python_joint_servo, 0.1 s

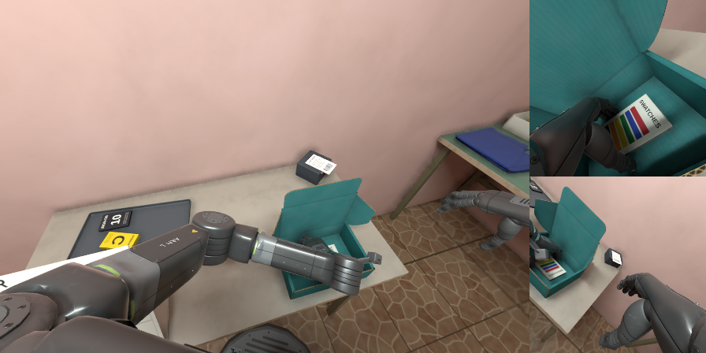R joints 19 80 -18 105 103 -53 -31, 428 -376 1051, 10 9 -99, 73 67 14, 88, tips 15 -5 124, 21 98 125, 4 99 125, -12 99 121, -28 99 105. L joints 50 -2 -95 85 17 -102 117, 366 -75 817, 0 1 -100, -88 -48 0, 88, tips 15 5 124, 21 -98 125, 4 -99 125, -13 -99 122, -27 -98 105. Torso joints 388. Base. Head 14 46. Camera 69 16 1482, 67 17 -72, 24 -97 0
right.servo_j([0.328, 1.403, -0.317, 1.830, 1.797, -0.925, -0.546])
right.gripper.move(0.088)
right.move_thumb(0.015, -0.005, 0.124)
right.move_index(0.021, 0.098, 0.125)
right.move_middle(0.004, 0.099, 0.125)
right.move_ring(-0.012, 0.099, 0.121)
right.move_little(-0.028, 0.099, 0.105)
left.servo_j([0.865, -0.039, -1.659, 1.480, 0.305, -1.789, 2.048])
left.gripper.move(0.088)
left.move_thumb(0.015, 0.005, 0.124)
left.move_index(0.021, -0.098, 0.125)
left.move_middle(0.004, -0.099, 0.125)
left.move_ring(-0.013, -0.099, 0.122)
left.move_little(-0.027, -0.098, 0.105)
torso.move(0.388)
base.move(0.000, 0.000, 0.000)
head.move(0.245, 0.801)

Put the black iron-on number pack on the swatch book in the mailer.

right.gripper.move(0.089)
right.move_thumb(0.016, -0.005, 0.124)
right.move_index(0.021, 0.099, 0.125)
right.move_ring(-0.012, 0.100, 0.121)
right.move_little(-0.028, 0.100, 0.105)
left.servo_j([0.903, -0.032, -1.607, 1.582, 0.336, -1.892, 2.028])
left.move_index(0.021, -0.099, 0.125)
left.move_ring(-0.012, -0.099, 0.121)
left.move_little(-0.027, -0.099, 0.106)
head.move(0.243, 0.798)
